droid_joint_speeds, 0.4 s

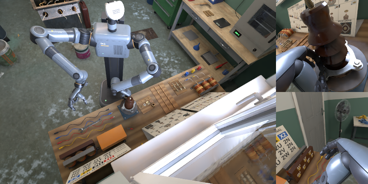R joints 110 82 -112 123 -132 63 -29, 578 -214 324, 55 34 -76, 52 -86 0, 72, tips 17 2 124, 28 91 125, 6 91 124, -13 40 66. L joints 85 41 -105 107 -114 93 -3, 427 129 116, 19 -3 -98, -10 -99 1, 4, tips 18 -32 107, 25 -59 109, 6 -45 63, -14 -43 56. Torso joints 744. Base. Camera 987 66 1344, -46 13 -88, 4 99 12

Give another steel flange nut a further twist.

[0.00, 0.00, 0.00, 0.00, 0.00, 0.00, 0.00, 0.25, 0.000, 0.000, 0.000, 0.000, 0.000, 0.000, 0.000, 0.000, 0.000, 0.000, 0.000, 0.000, -0.05, -0.02, 0.06, -0.10, 0.12, 0.06, 0.13, 0.94, -0.008, 0.058, 0.028, 0.005, -0.057, 0.036, 0.000, 0.000, 0.000, 0.000, 0.000, 0.000, 0.000, 0.000, 0.000, 0.000]
